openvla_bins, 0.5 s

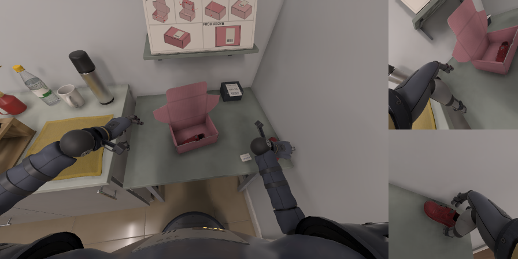R 405 101 713, 27 34 90, 96 -15 -23, 68, tips 15 5 124, 24 88 126, 6 88 125, -10 40 66, -21 39 59. L -249 23 599, 8 39 92, -28 89 -35, 96, tips 15 13 123, 24 -106 124, 6 -106 125, -10 -40 66, -22 -39 60. Base. Head -3 54. Camera 671, 0 -59 -81

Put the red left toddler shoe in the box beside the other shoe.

128 128 128 128 128 128 98 128 141 127 128 114 128 128 114 128 128 128 128 128 128 128 128 128 128 128 128 128 255 128 128 128 128 128 128 128 128 128 128 128 128 128 128 128 128 128 128 128 128
